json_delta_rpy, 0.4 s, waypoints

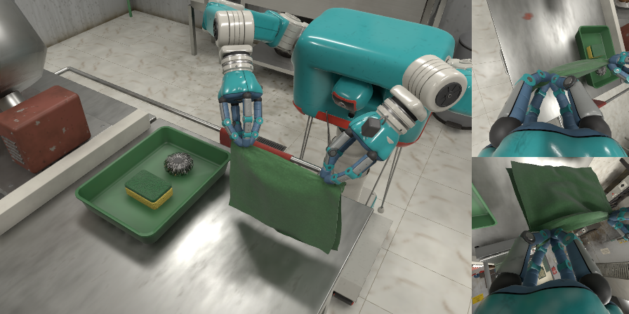R 675 -42 210, 52 46 -72, 38 63 68, 1, tips 0 -8 124, 8 0 126, 0 6 127, -7 0 125. L 677 131 210, 53 -45 -72, 38 -63 68, 1, tips 0 6 124, 9 0 123, 0 -9 124, -6 0 123. Camera 1172 270 672, -63 -42 -65, -55 83 0

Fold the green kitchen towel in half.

{"right": {"position": {"x": 46.8, "y": -6.3, "z": -5.8}, "rotation": {"roll": -0.3, "pitch": -6.7, "yaw": -0.3}, "grip": 0.00, "thumb": {"thumb_x": 0.0, "thumb_y": 24.2, "thumb_z": -16.9}, "index": {"index_x": -35.2, "index_y": 0.0, "index_z": -30.6}, "middle": {"middle_x": 0.0, "middle_y": -38.8, "middle_z": -31.8}, "ring": {"ring_x": 35.0, "ring_y": 0.0, "ring_z": -28.7}}, "left": {"position": {"x": 46.3, "y": -2.4, "z": -6.2}, "rotation": {"roll": 0.0, "pitch": -6.8, "yaw": 0.2}, "grip": 0.00, "thumb": {"thumb_x": 0.0, "thumb_y": -24.2, "thumb_z": -18.0}, "index": {"index_x": -32.5, "index_y": 0.0, "index_z": -26.3}, "middle": {"middle_x": 0.0, "middle_y": 32.5, "middle_z": -26.7}, "ring": {"ring_x": 30.9, "ring_y": 0.0, "ring_z": -26.9}}}
